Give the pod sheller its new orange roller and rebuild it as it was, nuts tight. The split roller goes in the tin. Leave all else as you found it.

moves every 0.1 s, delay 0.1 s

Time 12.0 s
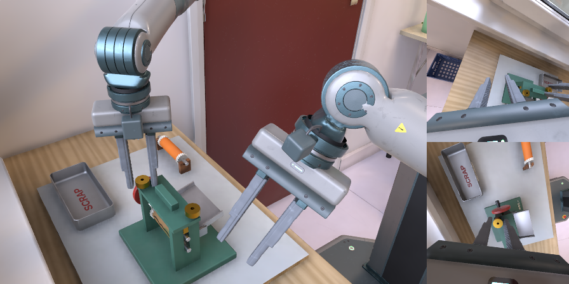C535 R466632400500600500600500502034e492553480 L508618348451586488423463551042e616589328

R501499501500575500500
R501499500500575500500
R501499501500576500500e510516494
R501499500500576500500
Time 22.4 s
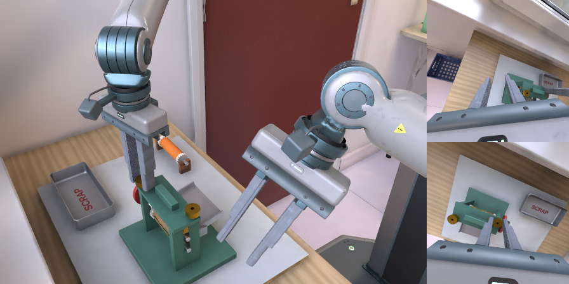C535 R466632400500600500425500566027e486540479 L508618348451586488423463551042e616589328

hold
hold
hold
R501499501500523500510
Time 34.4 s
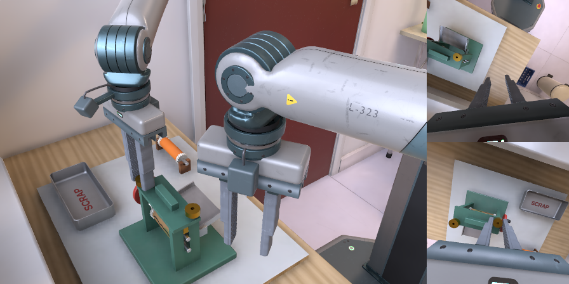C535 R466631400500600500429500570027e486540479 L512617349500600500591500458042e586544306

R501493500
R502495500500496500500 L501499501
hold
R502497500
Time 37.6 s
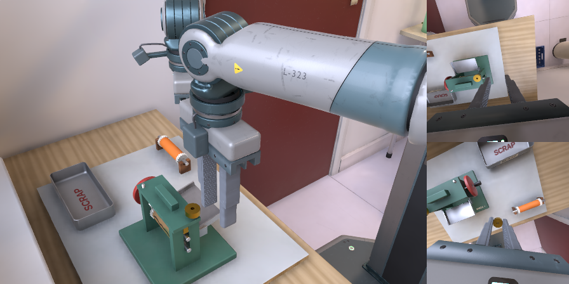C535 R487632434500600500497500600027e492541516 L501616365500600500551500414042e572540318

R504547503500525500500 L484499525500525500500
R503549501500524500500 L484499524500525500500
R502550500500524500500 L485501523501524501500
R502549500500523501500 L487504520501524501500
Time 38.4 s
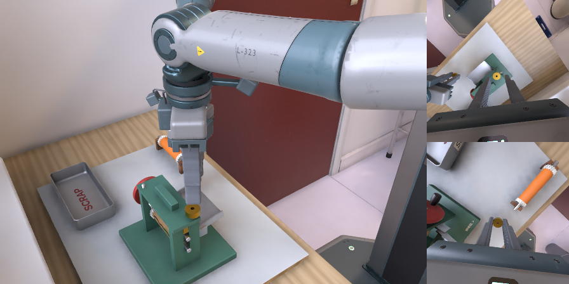C535 R489662436500600500545500589027e500559512 L491619379500600500496500400042e561539333

L501508501500509501500
R501504499 L501504500
R501500499
hold
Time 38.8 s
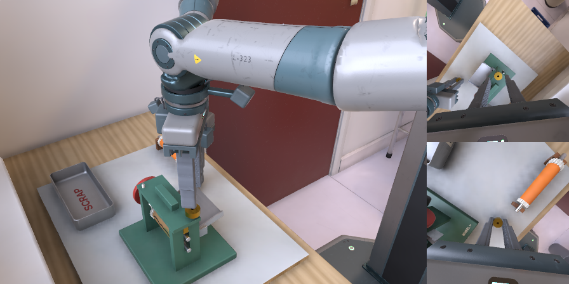C535 R488666436500600500546500589027e500560511 L491622380500600500486500401042e561540334

hold
R501499500500500500500
hold
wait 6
R501499500500500500513 L502500500500500500494
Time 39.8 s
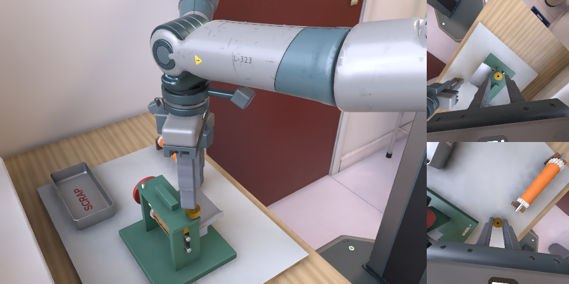C535 R488666436500600500546500589027e500560511 L491622380500600500486500401042e561540334

L502506500
L502514499
L502521499
R501497499 L501524499
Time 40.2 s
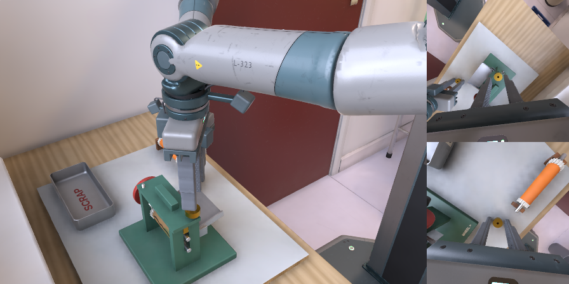C535 R488666437500600500546500589040e500560511 L491626380500600500486500401036e562542335

R501490499 L501521499
R501480499500501501500 L501516499500500500500
R501468499500506501500
R501461499499512502500 L502504500500496500481
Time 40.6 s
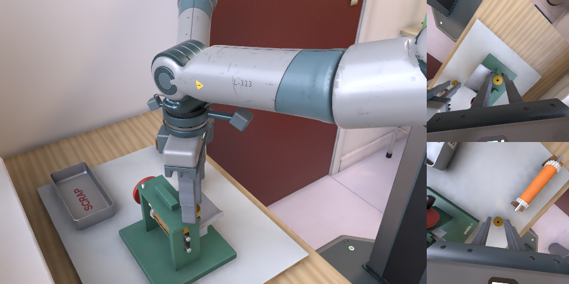C535 R488661436500600500548500588040e500558513 L491632380500600500486500401036e562545337

R501463500499518503500 L502501500500476500500
R501469500499522503500 L502500500500454500500
R500475499498524503500 L502499500500437500500
R500479500498525503500 L502499500500428500500
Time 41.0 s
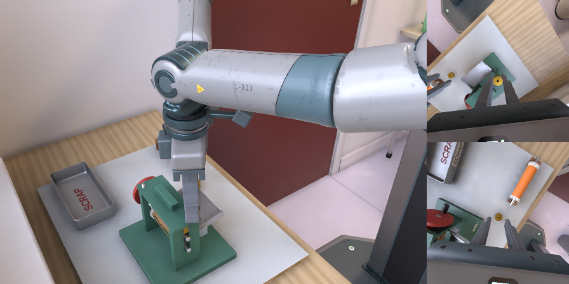C535 R488652436497600499563503578040e499555516 L491632380500600500514500401026e562546337

R500481500497526503500 L502499500500425500500e503512506
R501481500497526503500 L502499500500424500500
R500481500497526503500 L502499500500424500500
R500481499497525503500 L501499500500424500500
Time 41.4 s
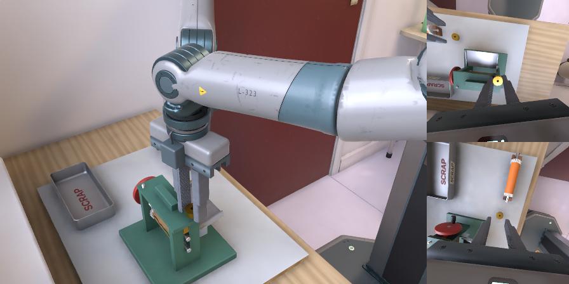C535 R488646436493600497582507557040e500555519 L491632380500600500582500442026e564550338

R500482499496525503500 L501499500500424500500
R499483499496525503500 L501499500500424500500
R498483499495526503500 L501499500500424500500e503513511
R497484499495526503500 L501499500500424500500
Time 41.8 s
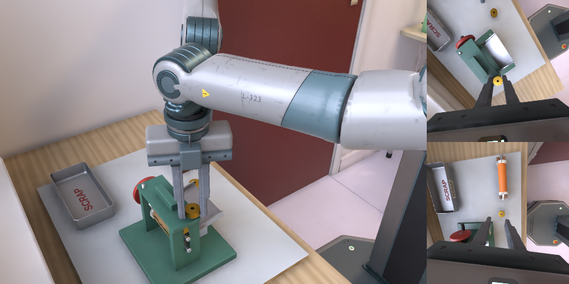C535 R487640436489599495594512532040e501555521 L491632380500600500598500522026e566555340

R496485499495526503500 L501499500500424500500
R495486499495525502500 L501499500500424500500
R494486499495525502500 L501499500500424500500
R493486499494525502500 L501499500500424500500
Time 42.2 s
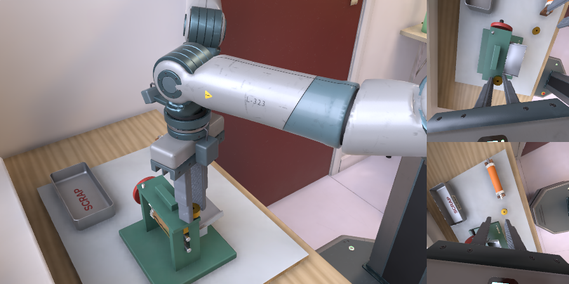C535 R486636436484599494599516503040e503556523 L491632380500600500549500587026e568560343

R493488499494525502500 L501499500500424500500e503514516
R492488499494525502500 L501499500500424500500
R491489499494525502500e501502501 L501499500500424500500
R490489498493525502500 L501499500500424500500
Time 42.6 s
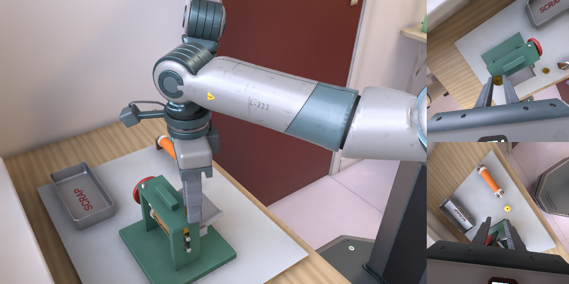C535 R483631435480598492594517471040e504557524 L491632380500600500459500591026e570567349

R490490498493525502500 L501499500500424500500
R489490498493525502500 L501499500500424500500
R489491499492525502500 L501499500500424500500e503512523
R488491498492525501500 L501499500500424500500
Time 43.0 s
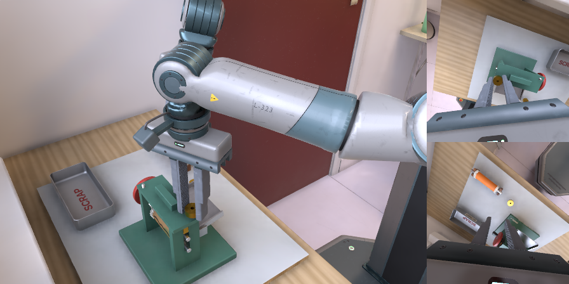C535 R479629435475596491582516445040e505558525 L491632380500600500405500531026e572572356

R488491498492525501500 L501499500500424500500
R488492498492523501500 L501499500500428500500
R491494499494517501500 L501499499500447500500
hold
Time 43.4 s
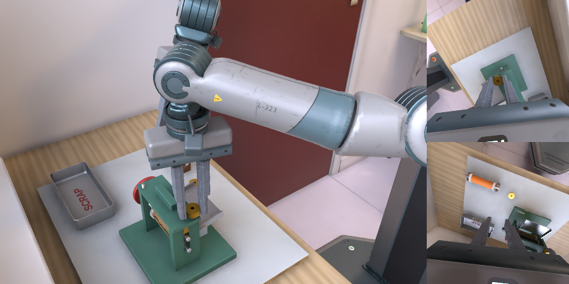C535 R475626434472595489565511425040e506560525 L491632380500600500410500456026e574576364

hold
hold
hold
hold
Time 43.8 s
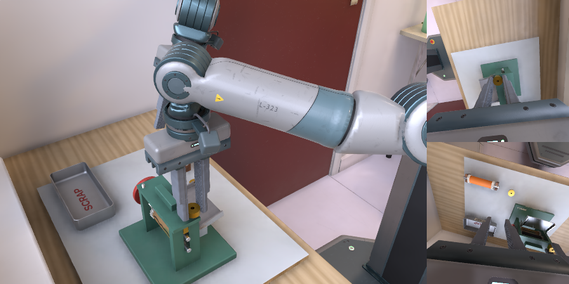C535 R474626434471595489563510423040e507560525 L491632380500600500416500446026e574576365

R497497499497507501500 L502499499500523500510
R492495498494515501500 L502499499500546500507e496490481
R488493498492521501500 L502499499500565500500
R486492498491524501500 L502499500500572500500
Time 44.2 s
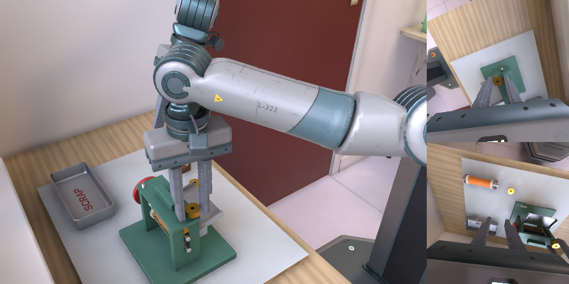C535 R472625434469594488553506415040e507561525 L491632380500600500402500481033e573575361

R485493498491524501500 L502499499501574500500
R485493498490524501500 L502499500501574500500e493483476
R484493498490524501500 L502499499501575500500
R484493498489524500500 L502499500501575500500
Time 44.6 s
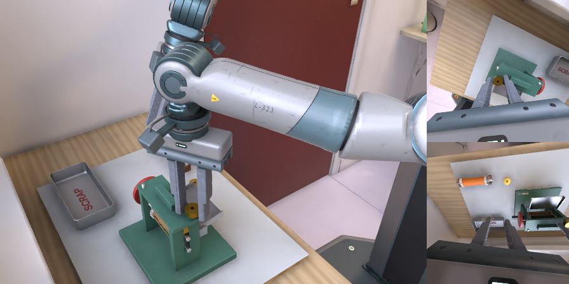C535 R467624434466593487532498405040e509563525 L491632380500600500413500550033e572571355

R484494498489524500500 L502499499500575500500
R484494498489524500500 L502498500500575500500
R484494498489523501500e504507496 L502499500500575500500
R484494498489523501500 L502499500501575500500
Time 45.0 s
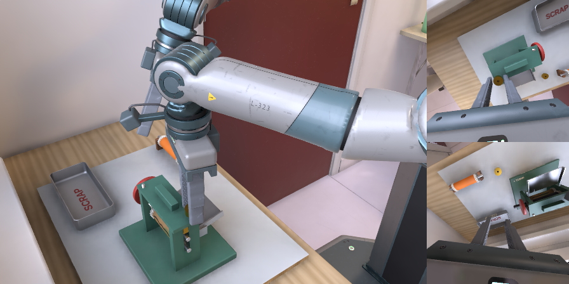C535 R462622433462592485506487401040e511566524 L491632380500600499478500598033e570566348

R483494498488523501500 L502499500501575500500
R484494498488523500500 L502499499500575500500
R483494498488523500500 L501498499500575500500e490479489
R484494498488523500500 L501498500500575500500
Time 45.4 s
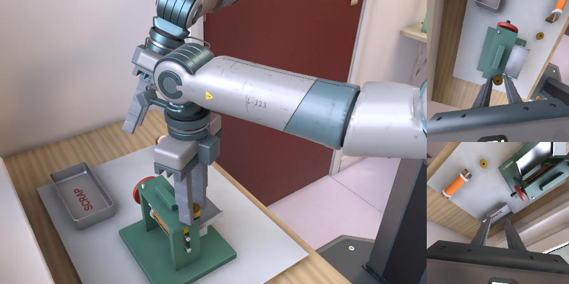C535 R456621432458589484481474405040e512569523 L491632380500600500557500582033e569561344

R484494498487522500500 L501498500500575500500
R484494498488522500500 L502499500500575500500
R487495499489518500500 L502499499500576500500
R491496499492514500500 L502499499500576500500
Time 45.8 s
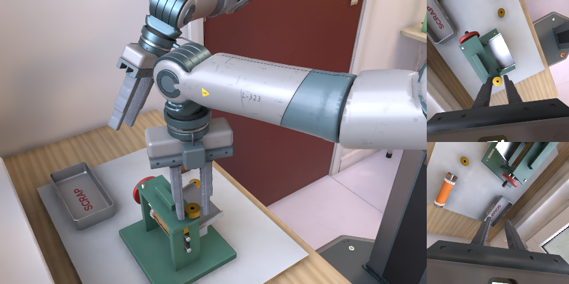C535 R451619432455587483459462417040e515572521 L491632380500600500599500514033e566555340

R495497499495508500500 L502499499500575500500
L501499500501575500500
R500498500 L501499500501575500500
L501499500500575500500e492484498
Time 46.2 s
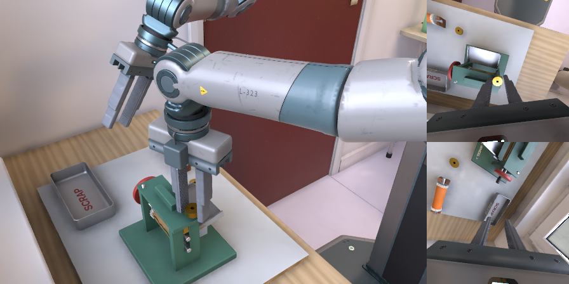C535 R448619432453586482451458424040e516574520 L491632380500600500577500436033e564551338

L501498500500575500500
L501498500500572500500
L501498500501555500500
L501499500501531500489
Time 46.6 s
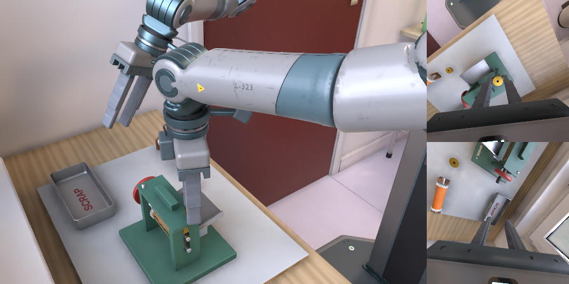C535 R448619432453586482451457424040e516575520 L491632380500600500508500400033e562546337

L501499500500493500500
L501499500500461500500
L501499500500439500500
L501499500500429500500e503511506
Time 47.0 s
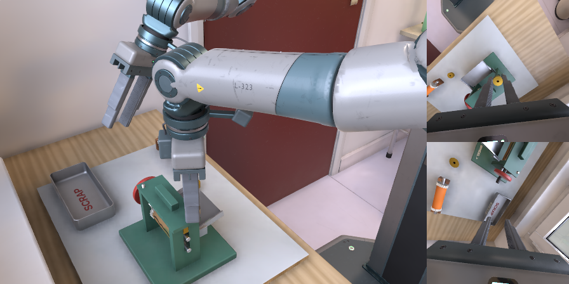C535 R448618432453586482451458424040e516575520 L491632380500600500514500401027e562546337

L501499500500425500500
L501499500500424500500
L501499500500424500500
L501499500500424500500
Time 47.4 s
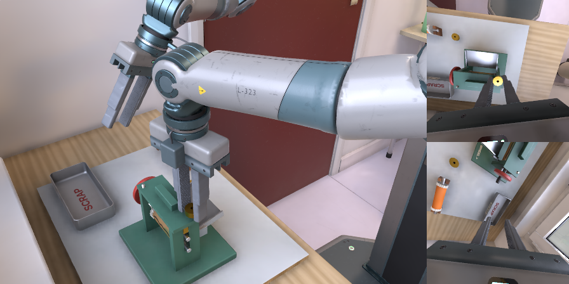C535 R448618432453586482451458424040e516574520 L491632380500600500582500442027e564550338

L501499500500424500500
L501499500500424500500e503513509
L501499500500424500500
L501499500500424500500
